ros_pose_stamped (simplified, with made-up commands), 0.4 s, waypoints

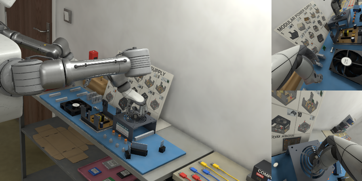R 665 -168 97, -1 0 -100, 56 -83 0, 9, tips 17 33 122, 18 69 124, 7 47 79, -11 43 71. L 635 259 110, 0 0 -100, -78 63 0, 44, tips 14 -21 134, 25 -81 136, 7 -81 136, -11 -43 71. Base. Camera -435 -1270 922, 64 65 -41, 74 -67 9
right_pose: {position: {x: 0.6650, y: -0.1677, z: 0.0973}, orientation: {x: -0.956, y: -0.292, z: 0.003, w: 0.001}}
right_gripper: {position: 0.0088}
right_thumb: {thumb_x: 0.0168, thumb_y: 0.0329, thumb_z: 0.1221}
right_index: {index_x: 0.0182, index_y: 0.0690, index_z: 0.1238}
right_middle: {middle_x: 0.0072, middle_y: 0.0467, middle_z: 0.0795}
right_ring: {ring_x: -0.0105, ring_y: 0.0434, ring_z: 0.0712}
left_pose: {position: {x: 0.6354, y: 0.2586, z: 0.1095}, orientation: {x: 0.431, y: -0.902, z: 0.001, w: 0.001}}
left_gripper: {position: 0.0438}
left_thumb: {thumb_x: 0.0137, thumb_y: -0.0207, thumb_z: 0.1337}
left_index: {index_x: 0.0255, index_y: -0.0807, index_z: 0.1355}
left_middle: {middle_x: 0.0065, middle_y: -0.0807, middle_z: 0.1355}
left_ring: {ring_x: -0.0108, ring_y: -0.0432, ring_z: 0.0714}
base: {forward: 0.0000, left: 0.0000, turn_left: 0.000}

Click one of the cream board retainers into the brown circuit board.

right_pose: {position: {x: 0.6649, y: -0.1682, z: 0.0970}, orientation: {x: -0.955, y: -0.297, z: 0.005, w: -0.002}}
right_gripper: {position: 0.0000}
right_thumb: {thumb_x: 0.0180, thumb_y: 0.0391, thumb_z: 0.1221}
right_index: {index_x: 0.0195, index_y: 0.0622, index_z: 0.1239}
right_middle: {middle_x: 0.0072, middle_y: 0.0468, middle_z: 0.0797}
right_ring: {ring_x: -0.0105, ring_y: 0.0439, ring_z: 0.0711}
left_pose: {position: {x: 0.6353, y: 0.2583, z: 0.1095}, orientation: {x: 0.431, y: -0.902, z: 0.001, w: 0.001}}
left_gripper: {position: 0.0439}
left_thumb: {thumb_x: 0.0137, thumb_y: -0.0205, thumb_z: 0.1337}
left_index: {index_x: 0.0255, index_y: -0.0816, index_z: 0.1353}
left_middle: {middle_x: 0.0075, middle_y: -0.0813, middle_z: 0.1353}
left_ring: {ring_x: -0.0108, ring_y: -0.0433, ring_z: 0.0706}
base: {forward: 0.0003, left: 0.0002, turn_left: -0.001}
